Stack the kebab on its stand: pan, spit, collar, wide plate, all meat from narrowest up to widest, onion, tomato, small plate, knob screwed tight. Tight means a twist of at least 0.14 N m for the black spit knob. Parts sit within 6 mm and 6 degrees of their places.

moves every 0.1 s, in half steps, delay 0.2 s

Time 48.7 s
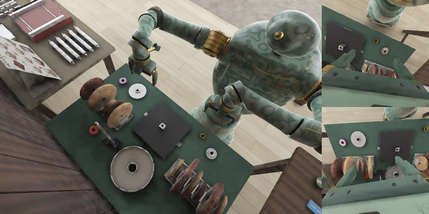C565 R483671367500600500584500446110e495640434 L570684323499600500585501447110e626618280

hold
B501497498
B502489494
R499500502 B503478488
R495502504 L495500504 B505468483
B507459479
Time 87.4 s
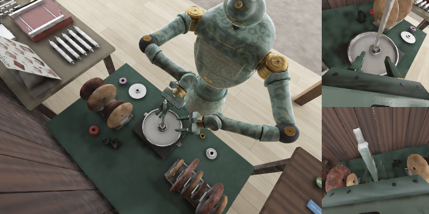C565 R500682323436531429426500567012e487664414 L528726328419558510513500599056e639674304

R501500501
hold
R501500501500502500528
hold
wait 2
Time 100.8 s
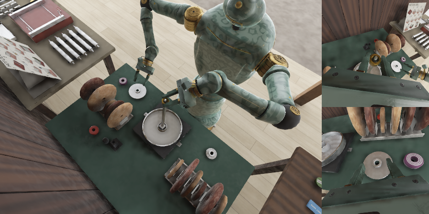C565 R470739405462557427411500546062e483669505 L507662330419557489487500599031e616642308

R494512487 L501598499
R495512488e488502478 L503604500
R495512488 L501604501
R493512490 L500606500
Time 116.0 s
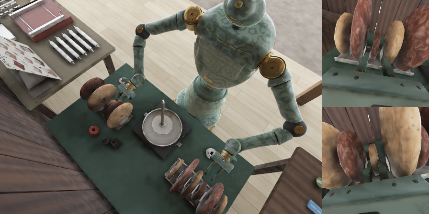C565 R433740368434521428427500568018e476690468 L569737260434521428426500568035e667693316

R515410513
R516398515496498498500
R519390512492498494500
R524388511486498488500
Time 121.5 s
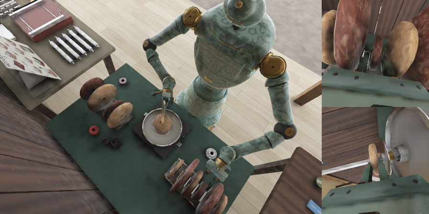C565 R509726340485513402502599512018e486709458 L560739250434521428426500568035e657697314

hold
R497498497500500500510 L500500500500500500464
hold
hold
hold
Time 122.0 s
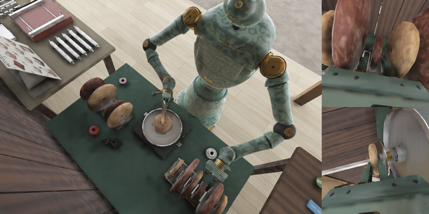C565 R509726340486513402502599513025e486709458 L560739249434521428426500568035e656697314

hold
hold
hold
hold
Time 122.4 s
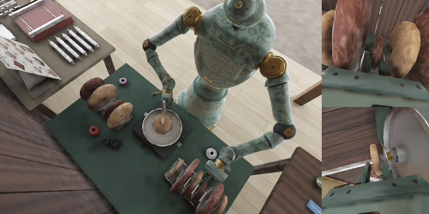C565 R508726339485514402502599513028e486709457 L560739249434521428426500567018e656697314

L501500501500500500500
R500498500
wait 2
R495498507513500499500 L512474513
R492498515526504495500 L524448527
R487498531531518493500 L532424535
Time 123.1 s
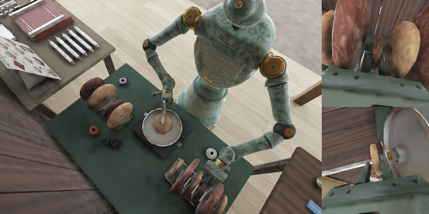C565 R508727339485515402502599515028e486708457 L560739250434521428426500567018e656697314

R478500547531532493500 L536416540
R458500563524538497500e497494514 L535412541
R439502572517536504500e494494532 L531412542501502504500
R425504572516522521500e487480548 L519412545505502509500
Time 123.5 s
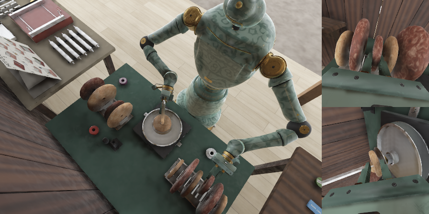C565 R504726347472536411511593534028e482703456 L567723258434521428426500567018e667688314

R418510567521506538500 L508410550509500513500
R416510566523498546500 L489404556517500522500
R421510564522496548508 L473404562526502528500
R421510564522494548500 L456404562531502534500
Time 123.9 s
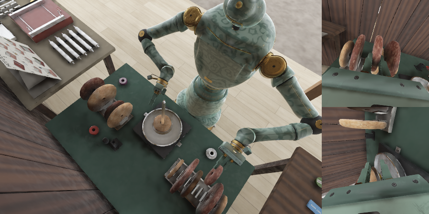C565 R488728362454540421498589546028e479698466 L571705268432521429427490567018e676678315

R422510563523494546500 L443410563532502538500e467498482
R421510562523494546500 L436414564534504540500
R422510560522494548500 L435418562534504540500
R424510562522494548500 L436422561535502541500
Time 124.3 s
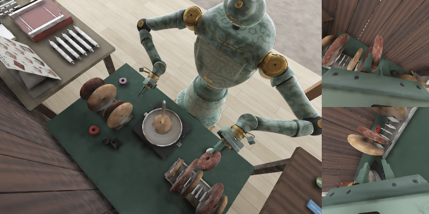C565 R471730376444535425466573559036e477690479 L560685281426519435435456562018e674675313

R424508562522494548500 L436420561535502541500
R422508563523494546500e504470537 L436418561536502540500
R425508563522494545500 L436420561535502538500
R425508560521494546500 L438422562535504538500e399514490
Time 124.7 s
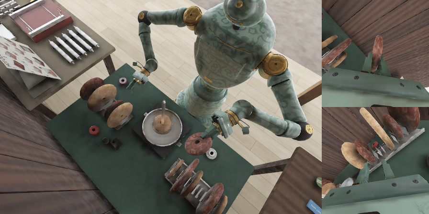C565 R454732389437526427441545567036e478684490 L546668294420512441454424546018e659679308

R423508555522494545500 L436426566535506538500e397512497
R415508526519494539500 L433440575534514534500e399514505
R414510495514496530500 L430460583533522530500e412518513
R435510476506498516500 L434484588530530521500
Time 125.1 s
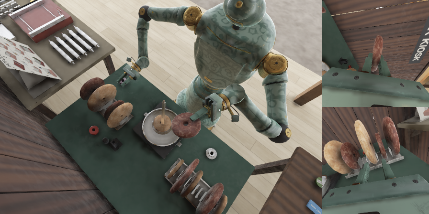C565 R437734401433516427428511568036e480680495 L532653308416505446480405523018e637682306

R459504470 L441500589526536517500
R484500479500502500500 L456508576518534511500
L469510555512526508500
L484506530507516505500
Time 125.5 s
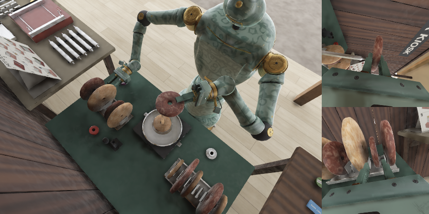C565 R424736396433512426426500567036e478683489 L517650326405501467498400504018e620686309

L497502511
R500498500
hold
hold
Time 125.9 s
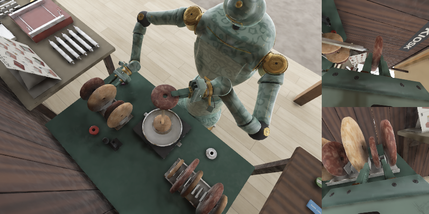C565 R424736396433512427426500568036e478683488 L514651332403500477500400499018e618688310

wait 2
L497508497
L495518494
L497526494
L501532499
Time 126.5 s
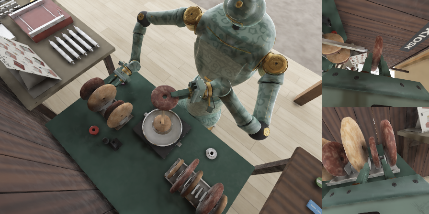C565 R424736396433512427427500568036e477683488 L514653331403500477500400500018e618689310

L501534501
L501532501
L501518501
hold
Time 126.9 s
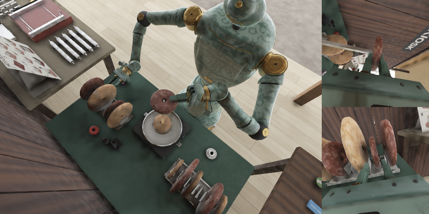C565 R424736395433512427426500568036e477683488 L513660331403500477500400500018e621694312

L501498501
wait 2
L501526501
L501556501499500499500
L503578500500500497500
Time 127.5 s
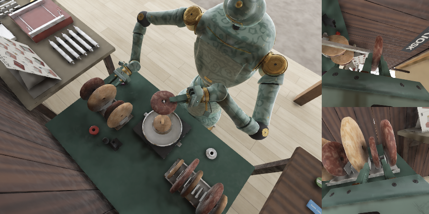C565 R424736396433512427427500568036e477683488 L514662331403500477500400500018e622695312

L503588500502500496500
L503594500
L503596500500498497500e530542524
L503596500502498496500e527538524
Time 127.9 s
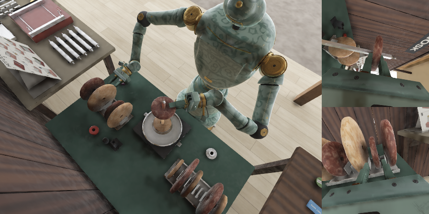C565 R424737395433512427426500568036e477683488 L514678331403503477497400499018e627704316

L501596501502500496500
L501594501502500496500
L501590501502500496500
L503578500502500496500
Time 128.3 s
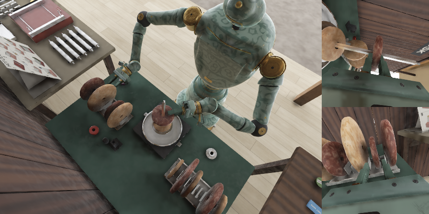C565 R424736395433512427427500568036e477683488 L514699331403505477495400499018e633713322

L503560500500498494500
L501544499500498492500
L500530500502500490500
L501516499
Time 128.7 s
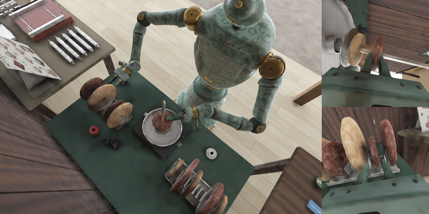C565 R424736396433512427427500568036e477683488 L514716331403509477491400498018e637719328

L501506499501500499510
hold
hold
hold
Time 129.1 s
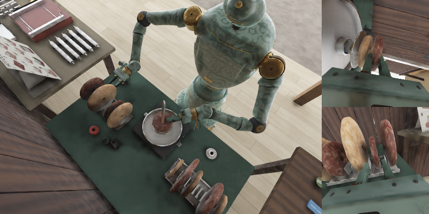C565 R424736396433512427427500568036e477683488 L515721331404514477487401497019e637719328

hold
hold
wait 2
L499496501
hold
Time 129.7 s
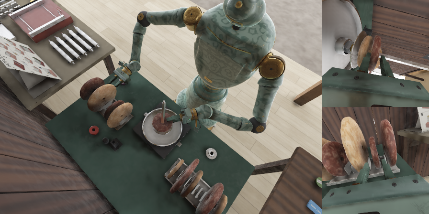C565 R424736395433512427427500568036e477683488 L515721331404514477487401497028e637719328

hold
hold
L506498497502498487500
L517498492507496475500
L540500488510482469500
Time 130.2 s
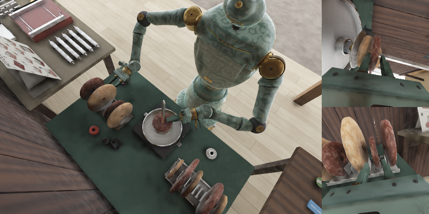C565 R424736395433512427426500568036e477683488 L514720331404514477486401497028e637719328

L562500479508468471500
L578500461504462475500
L579502444497464481500
L556512443480478481500e523490493
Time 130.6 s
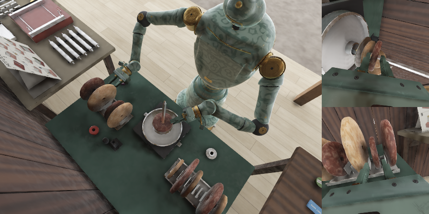C565 R424736396433512427427500568036e477683488 L522720328412534466468406488028e637715324

L528520450461494476500
L513522455454504474500
L512520459454506474508
L515520460454506474500
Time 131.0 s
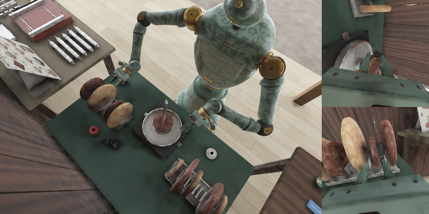C565 R424736396433512427426500568036e477683488 L534723317425540447456411495028e642713322

L513520461454506474500
L512520462456506473500
L513520461454506474500
L513520461454508474500
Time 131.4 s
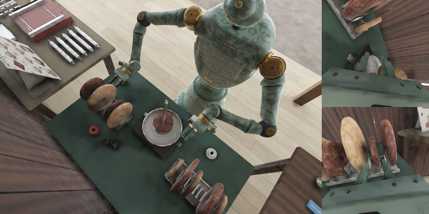C565 R424736396433512427427500568036e477683488 L537727308430535438439425527036e643709320

L512518462454508474500
L512518462456506473500
L512520462456506473500e498484489
L512518462456506475500e498484489
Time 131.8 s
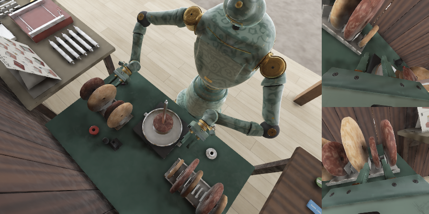C565 R424736395433512427427500568036e477683488 L539732300432526431429453552036e644707317

L510516464457506477500
L508514471466506480500
L507510480475504485500
L505504490486502491500
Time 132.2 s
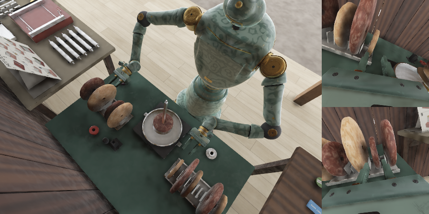C565 R424736395433512427427500568036e477683488 L542736291433516427425487565036e644704315

hold
hold
hold
hold
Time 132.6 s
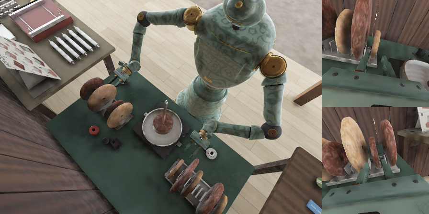C565 R424736396433512427427500568036e477683488 L542737289433512427426501568036e644703315

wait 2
L491496484
L479494468
L468498459
L462502459
L466502463
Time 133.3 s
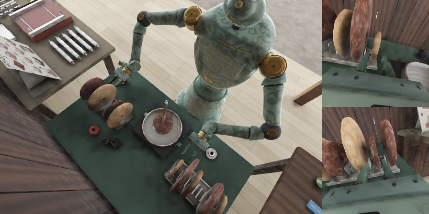C565 R424736396433512427427500568036e477683488 L540737285433512427426500568036e642702314

L474504472
L487502485
hold
L500498500
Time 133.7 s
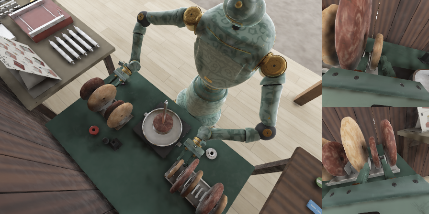C565 R424736395433512427427500568036e477683488 L533738277433512427426500568036e635702314

L500498500501500501464
hold
L501500501
hold
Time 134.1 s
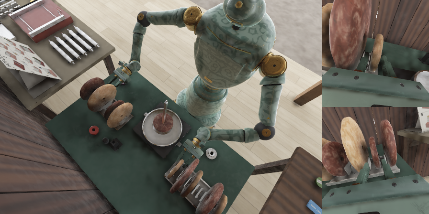C565 R424736396433512427427500568036e477683488 L532738276433512427426500568025e634702314

L501500501
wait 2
L505470506e509482489
L511438512
L512410513
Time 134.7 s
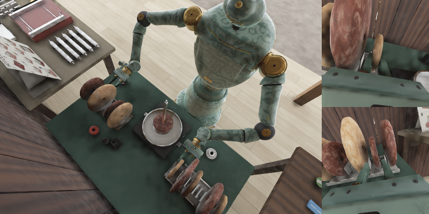C565 R424736396433512427427500568036e477683488 L532738276433512427426500568018e634702314

L512400519503500506500
L506394527513502518500
L500392535526504528500e520470487
L497392541532504535500e515474489
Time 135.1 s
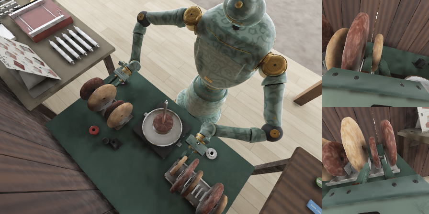C565 R424736395433512427426500568036e477683488 L535722280433513427426498567018e640695310

L494394544536504540500e507482493
L494396544538504541500e502486496
L494398544539504540500
L494400544538504539500
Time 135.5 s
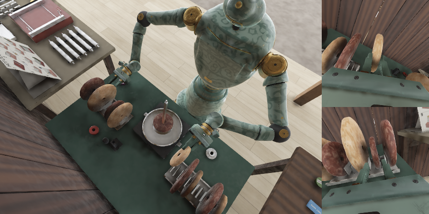C565 R424736396433512427426500568036e477683488 L534700288428513432432465565018e643690308

L492398545536504540500
L494400544536504540500
L494398544538506539500
L494400544538506539500e463490496
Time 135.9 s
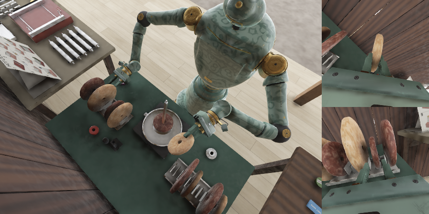C565 R424736395433512427427500568036e477683488 L533679297422511438450430551018e641688308

L491406549538506539500e453492499
L480420561537514534500
L467440574535522530500
L455468584533532524500
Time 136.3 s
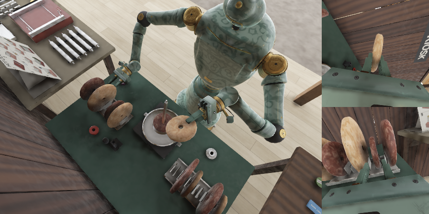C565 R424736395433512427427500568036e477683488 L531658307417505444475407528018e633686307

L448492591527538518500
L453504579519534512500
L465510559512528508500
L482508533507516505500
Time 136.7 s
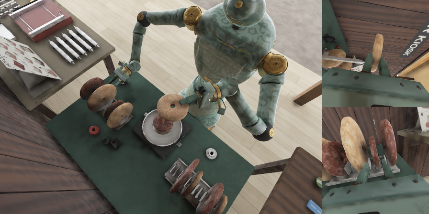C565 R424737395433512427427500568036e477683488 L521651324407501464496400506018e622689309

hold
hold
hold
hold
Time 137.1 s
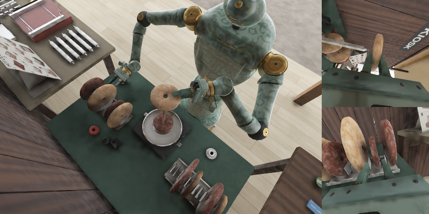C565 R424736395433512427427500568036e477683488 L516652332403500476500400500018e619691311

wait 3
L506502497
L510510493
L509520495
L504530499
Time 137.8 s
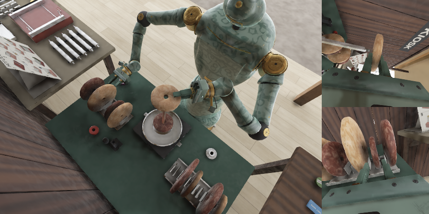C565 R424737396433512427427500568036e477683488 L517653332403500476500400500018e620691311

L501534501
L501532501
L501518501
hold
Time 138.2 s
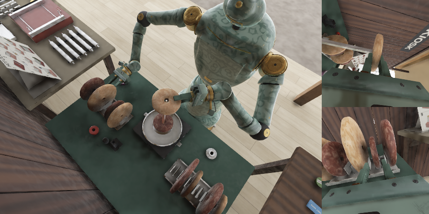C565 R424737396433512427426500568036e477683488 L517660331403500476500400500018e623695312

hold
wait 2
R495498494 L500530500500500500500
R488496487 L500564500501500499500
R485496484 L499588499500500497500
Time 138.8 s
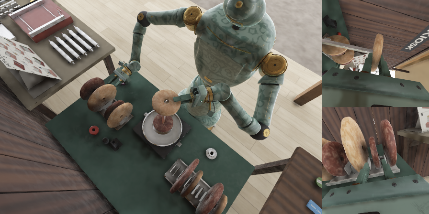C565 R424736395433512427427500568036e477683488 L517662331403500476500400500018e624697313

R485498484 L497598500502500496500
R484500482 L497602503502500496500
R481500479 L497604503500500494500
R481500479 L497606500502498496500e527538530
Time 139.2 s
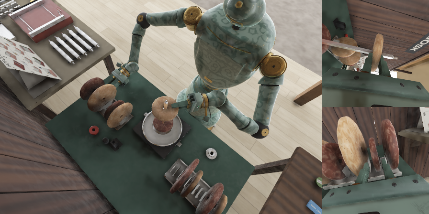C565 R421736392433512427426500568036e477684485 L517679331403503477497400499018e630706317

R482500481 L497604500502498496500e524536529
R485502484 L499588501502500496500e519532529
R487502485 L499572501500500494500
R488500487 L500552500500500492500
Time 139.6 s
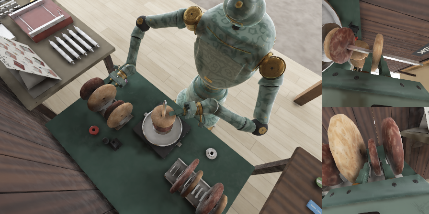C565 R416737388433512427426500568036e476686480 L516702331403506476494400498018e636715324

R489500488 L501536501503500489500
L501518501
hold
R501498501
